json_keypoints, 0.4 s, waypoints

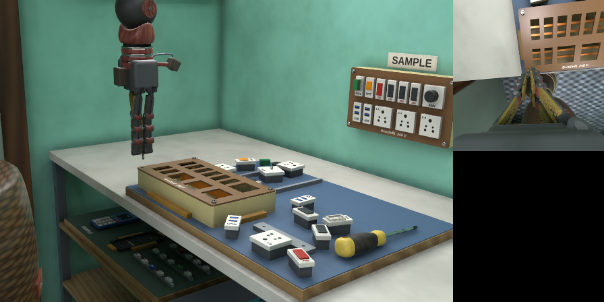R 388 265 115, 1 1 -100, 34 -94 0, 7. Camera 304 -818 380, 24 94 -25, 97 -24 2
{"arm": {"points": [387.2, 264.0, 235.1, 383.2, 277.6, 115.2, 392.6, 251.8, 115.1]}}

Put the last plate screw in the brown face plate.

{"arm": {"points": [387.5, 263.4, 234.3, 384.3, 273.9, 114.4, 391.5, 255.2, 114.2]}}
